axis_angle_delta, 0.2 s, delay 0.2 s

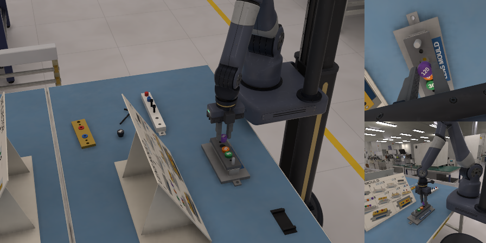R 296 245 892, 0 0 -100, -100 0 0, 23. Base. Camera 829 1494 1910, -24 -78 -58, -96 29 1

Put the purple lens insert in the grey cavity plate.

position: 0.1 0.1 -0.3; rotation: 0.98 0.00 -0.18 0.3; gripper: 0.0
base: 0.0 0.0 0.0
